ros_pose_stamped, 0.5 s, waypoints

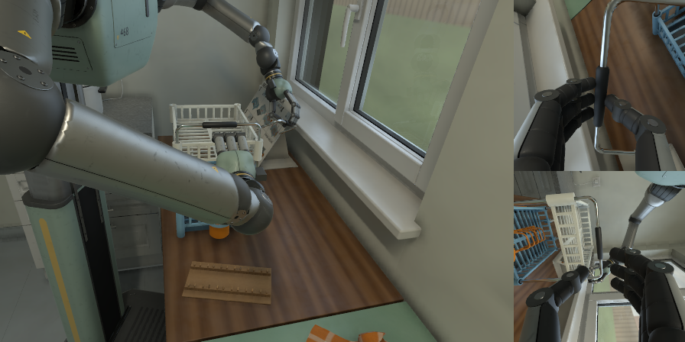R 362 -98 360, -35 94 -1, -1 1 100, 28, tips 0 -23 145, 23 22 147, 0 22 147, -23 22 147. L 496 329 285, 42 -51 -75, -86 6 -51, 11, tips 0 16 144, 23 -13 147, 0 -13 147, -23 -13 147. Base. Camera 481 -762 689, -6 87 -49, 99 11 8
right_pose: {position: {x: 0.3621, y: -0.0975, z: 0.3598}, orientation: {x: 0.128, y: -0.699, z: -0.692, w: 0.125}}
right_gripper: {position: 0.0276}
right_thumb: {thumb_x: 0.0000, thumb_y: -0.0232, thumb_z: 0.1447}
right_index: {index_x: 0.0230, index_y: 0.0221, index_z: 0.1469}
right_middle: {middle_x: 0.0000, middle_y: 0.0220, middle_z: 0.1468}
right_ring: {ring_x: -0.0230, ring_y: 0.0220, ring_z: 0.1469}
left_pose: {position: {x: 0.4961, y: 0.3287, z: 0.2852}, orientation: {x: -0.590, y: 0.727, z: -0.351, w: 0.003}}
left_gripper: {position: 0.0108}
left_thumb: {thumb_x: 0.0000, thumb_y: 0.0155, thumb_z: 0.1445}
left_index: {index_x: 0.0230, index_y: -0.0129, index_z: 0.1467}
left_middle: {middle_x: 0.0000, middle_y: -0.0129, middle_z: 0.1468}
left_ring: {ring_x: -0.0230, ring_y: -0.0127, ring_z: 0.1467}
base: {forward: 0.0000, left: 0.0000, turn_left: 0.000}

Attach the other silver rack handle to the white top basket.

right_pose: {position: {x: 0.3625, y: -0.0976, z: 0.3596}, orientation: {x: 0.127, y: -0.700, z: -0.692, w: 0.125}}
right_gripper: {position: 0.0273}
right_thumb: {thumb_x: 0.0000, thumb_y: -0.0234, thumb_z: 0.1447}
right_index: {index_x: 0.0230, index_y: 0.0224, index_z: 0.1468}
right_middle: {middle_x: 0.0000, middle_y: 0.0224, middle_z: 0.1468}
right_ring: {ring_x: -0.0230, ring_y: 0.0224, ring_z: 0.1468}
left_pose: {position: {x: 0.4778, y: 0.3114, z: 0.4189}, orientation: {x: -0.376, y: 0.767, z: -0.518, w: 0.045}}
left_gripper: {position: 0.0000}
left_thumb: {thumb_x: 0.0000, thumb_y: 0.0029, thumb_z: 0.1392}
left_index: {index_x: 0.0230, index_y: -0.0060, index_z: 0.1443}
left_middle: {middle_x: 0.0000, middle_y: -0.0059, middle_z: 0.1438}
left_ring: {ring_x: -0.0230, ring_y: -0.0057, ring_z: 0.1437}
base: {forward: 0.0000, left: -0.0001, turn_left: 0.000}
